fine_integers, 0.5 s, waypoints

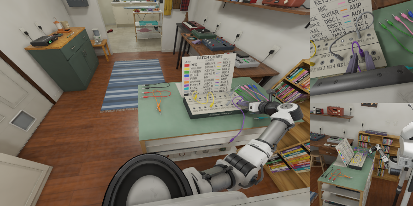R 625 -635 849, 79 1 -61, 1 -100 0, 21. Base. Camera 248 -10 1355, 66 -8 -75, -12 -99 0
62544,-63457,84931,-28142,-226,-13918,2141,0,0,0

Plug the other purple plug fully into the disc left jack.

52299,-62840,90408,-28434,-155,-13298,2855,2,-24,-1
